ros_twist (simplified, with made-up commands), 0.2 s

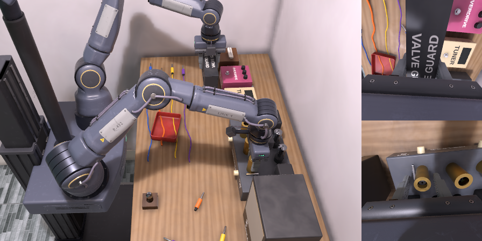R 620 -141 113, 0 0 -100, -1 100 0, 48. L 504 254 192, 0 0 -100, 100 1 0, 49. Base. Camera 375 -789 1050, 1 66 -75, 100 -3 -1

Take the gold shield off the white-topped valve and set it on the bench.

right_twist: {linear: {x: 0.001, y: 0.002, z: -0.059}, angular: {x: 0.00, y: 0.00, z: 0.00}}
right_gripper: {position: 0.048}
left_twist: {linear: {x: 0.000, y: 0.000, z: 0.000}, angular: {x: 0.00, y: 0.00, z: 0.00}}
left_gripper: {position: 0.039}
cmd_vel: {linear: {x: 0.000, y: 0.000}, angular: {z: 0.00}}
